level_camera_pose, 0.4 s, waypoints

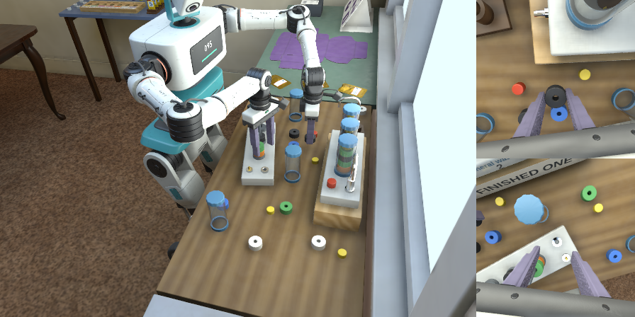R 29 798 966, 3 100 -2, -68 1 -73, 64. L 213 882 1111, 0 100 0, -19 0 -98, 41. Base. Camera 946, -5 66 75, 100 7 0
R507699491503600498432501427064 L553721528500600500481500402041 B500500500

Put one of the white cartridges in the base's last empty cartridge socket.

R516700454507600494427501431064 L536702522500600500481500402001
